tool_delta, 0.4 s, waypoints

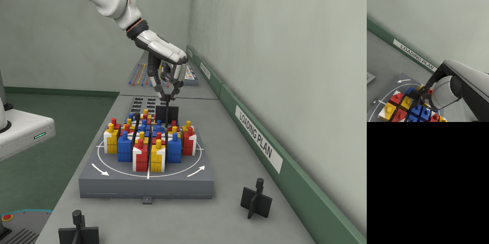R -30 220 762, 5 100 2, 100 -6 6, 3, tips 21 48 176, 23 81 178, 9 64 89, -14 61 79, -31 59 72. Camera 443, 3 37 93, 100 -7 0

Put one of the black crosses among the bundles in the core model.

R499500510500500500497t502510498i501490497m500499500r500500499l501499501
